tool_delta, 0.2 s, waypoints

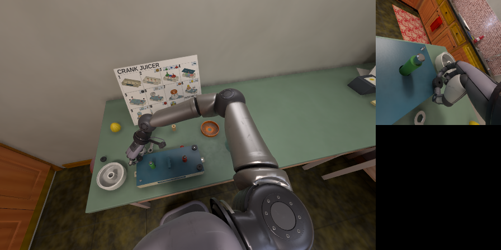R -213 578 219, 0 100 -1, -76 0 -65, 10, tips 4 24 91, 17 55 92, 5 38 53, -9 36 47. Base. Head -22 55. Camera 631, 0 82 57, 100 0 0

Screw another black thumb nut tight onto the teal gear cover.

R500500500500500499490t515524484i503477483m500500500r500500500 B500500500 E500500
